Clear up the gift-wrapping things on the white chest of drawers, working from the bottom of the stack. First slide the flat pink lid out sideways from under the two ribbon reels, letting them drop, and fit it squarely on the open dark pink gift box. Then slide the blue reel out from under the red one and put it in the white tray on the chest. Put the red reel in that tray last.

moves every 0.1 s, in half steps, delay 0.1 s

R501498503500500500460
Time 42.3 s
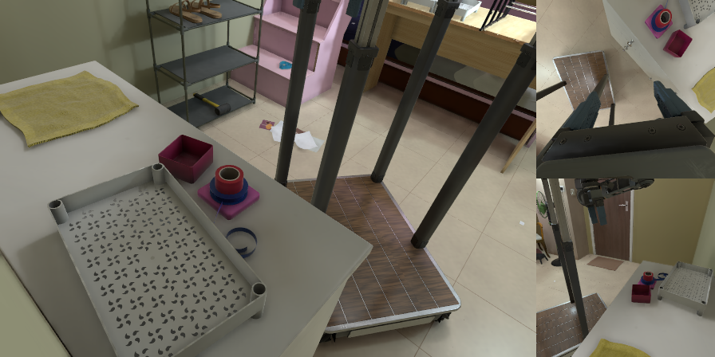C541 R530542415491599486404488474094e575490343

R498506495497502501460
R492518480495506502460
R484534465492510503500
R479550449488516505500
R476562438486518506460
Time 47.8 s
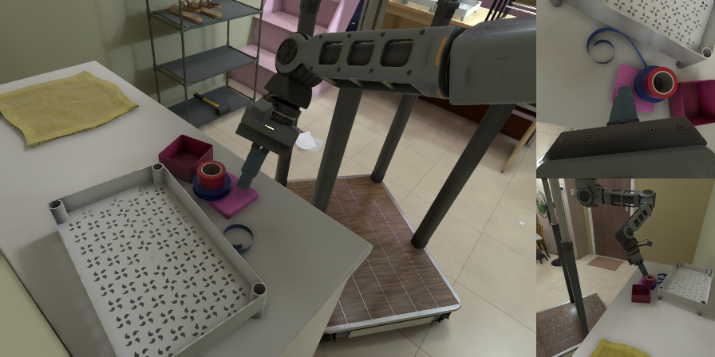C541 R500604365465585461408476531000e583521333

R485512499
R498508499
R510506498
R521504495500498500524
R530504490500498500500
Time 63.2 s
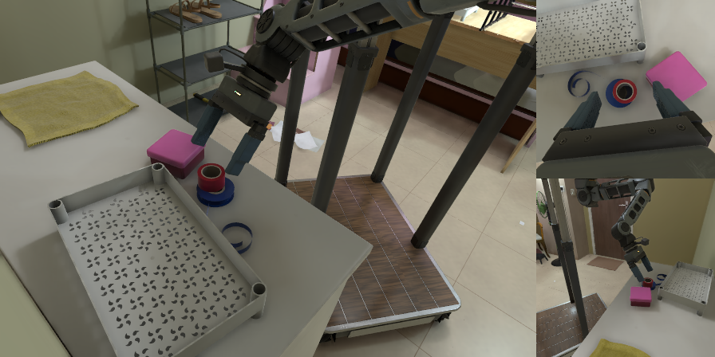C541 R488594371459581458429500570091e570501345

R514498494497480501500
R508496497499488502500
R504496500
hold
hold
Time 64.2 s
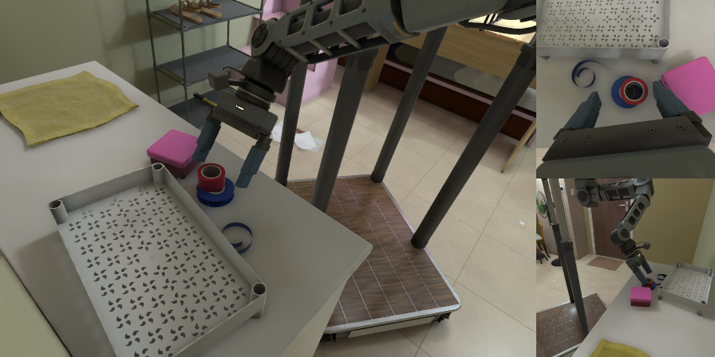C541 R488602367464580452420500560091e568508346

R498530499
R499514502
hold
R502496501
R502496501500500500497
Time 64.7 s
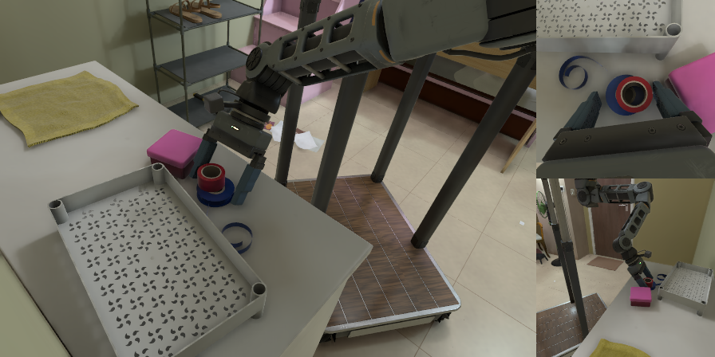C541 R488608366464580452420501560091e567512346

hold
hold
hold
R502496501500500500497
hold
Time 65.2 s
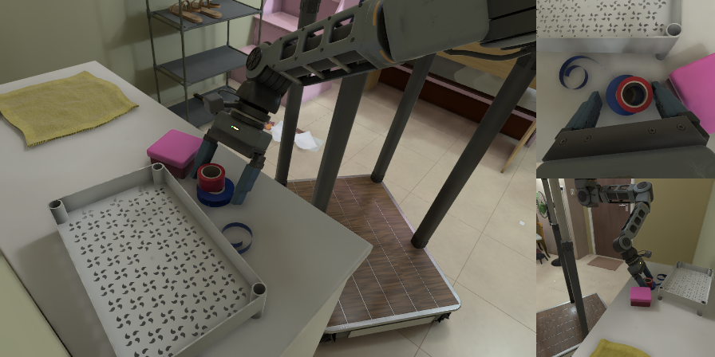C541 R488608366464580452420501560085e567512346

R501496503499500502497
Re495496504
R501498503500500500497
hold
R502498501500500500497
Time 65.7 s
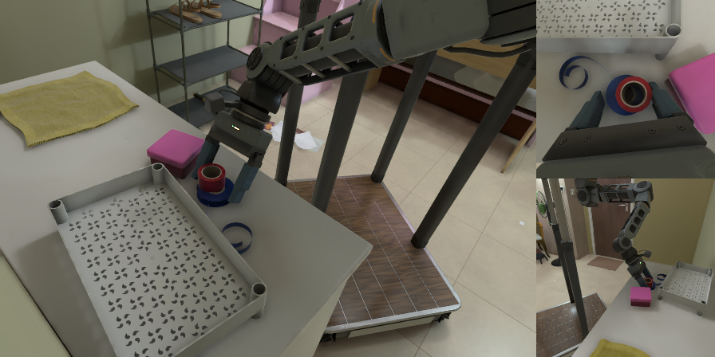C541 R488608366464580452420500560079e567511346

hold
R502496501500500500497
hold
R501496503500500500497
hold
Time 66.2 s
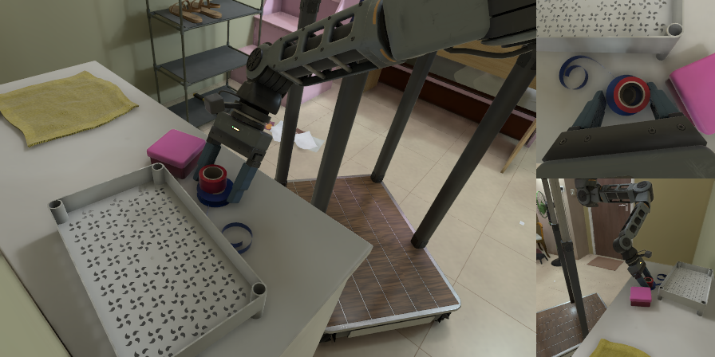C541 R488608366464580452420500560070e567511346

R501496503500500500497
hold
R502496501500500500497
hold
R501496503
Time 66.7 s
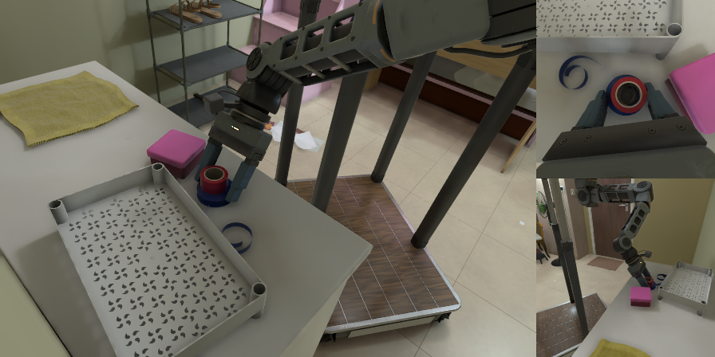C541 R488608366464580452420500560066e567511346

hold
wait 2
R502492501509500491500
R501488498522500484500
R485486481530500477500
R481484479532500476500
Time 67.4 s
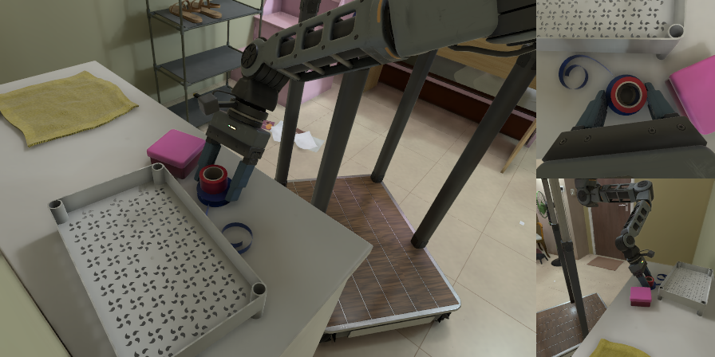C541 R487607365471587461420501560066e569510344

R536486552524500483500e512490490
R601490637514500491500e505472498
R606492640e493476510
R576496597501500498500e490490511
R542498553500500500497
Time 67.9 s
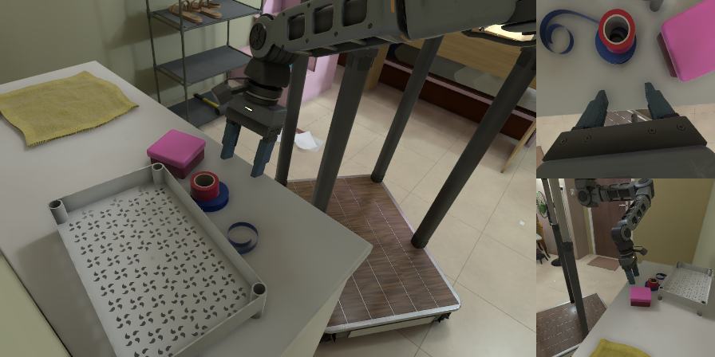C541 R502605386481595475420500560064e569507344

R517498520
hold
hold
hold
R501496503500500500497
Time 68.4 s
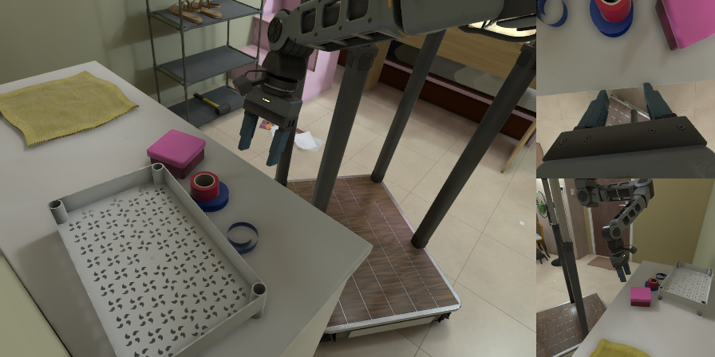C541 R506605390481595475420500560061e569507344

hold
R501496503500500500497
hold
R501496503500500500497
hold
